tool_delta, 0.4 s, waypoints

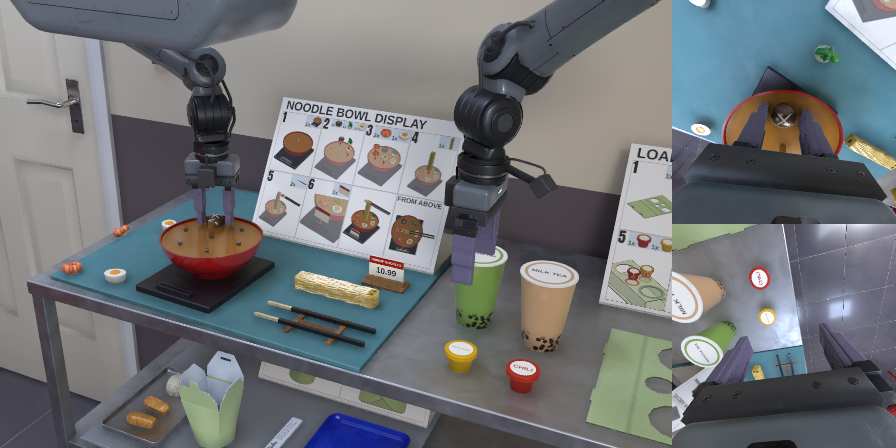R 199 478 962, 0 100 0, -46 0 -89, 94. L -230 591 1369, 0 100 1, 99 0 -13, 45. Base. Camera 1556, 0 40 91, 100 -1 0

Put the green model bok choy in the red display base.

R500500500 L514507467501500526497
